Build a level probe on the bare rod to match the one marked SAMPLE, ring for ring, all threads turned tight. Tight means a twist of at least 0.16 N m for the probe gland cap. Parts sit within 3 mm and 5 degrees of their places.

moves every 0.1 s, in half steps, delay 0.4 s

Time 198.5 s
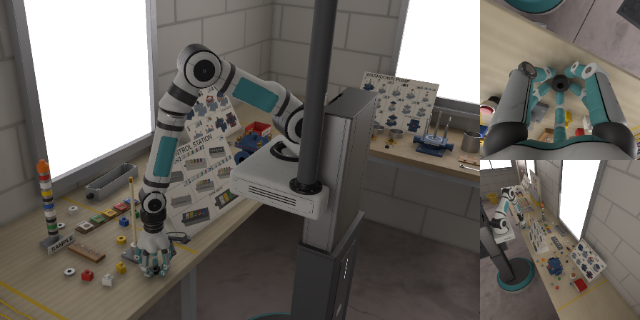C526 R445737541500600500414500449033t500475647i524492647m515520647r485520647l477492647e479579553

R504500501t500504498i494502497m496495497r504495497l506502497
R504484501t500509495i486504492m490487492r509488492l514505492
R502458501t500514491i479506487m486480486r515480486l522507486
R502426501500502500500t500515491i478506486m485480486r515480485l523508486
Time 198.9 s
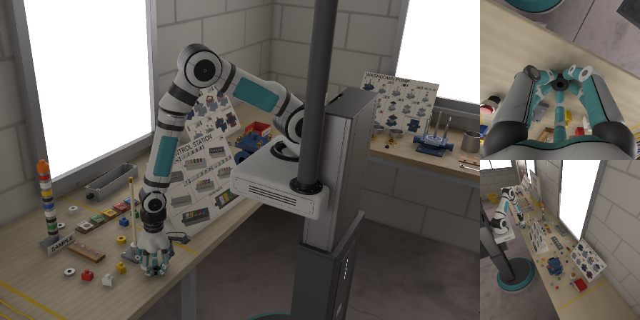C526 R445737541500600500414500449027t500479647i521493648m514518648r487518648l479493648e479579553

R503406502i479506487l522508487
R499396502500504500500r514481486l521509487
R496396505501504498500m485482486
R494396508501504498500
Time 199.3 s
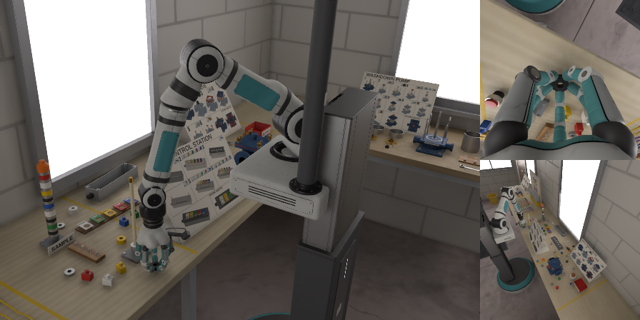C526 R445729541500600500414500450024t500481646i519494646m513517647r488517647l481493646e483572555

R491396511500504500500
R489396514498504499500
R485398519500504497500
R481400521501504498500
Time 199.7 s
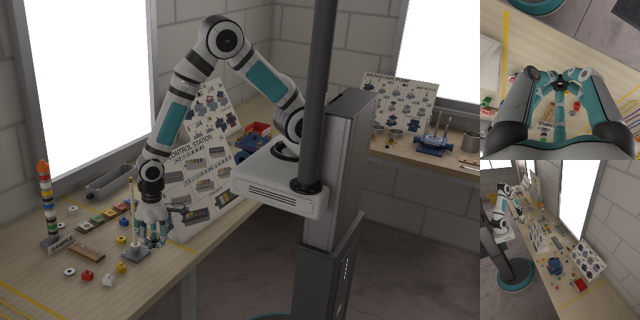C526 R444706542500600500412500452024t500481646i519494646m513517646r488517646l481493646e495557560

R479402524502504501500
R472404529500504500500
R469408534500504500500l520510487
R463416542500504500500
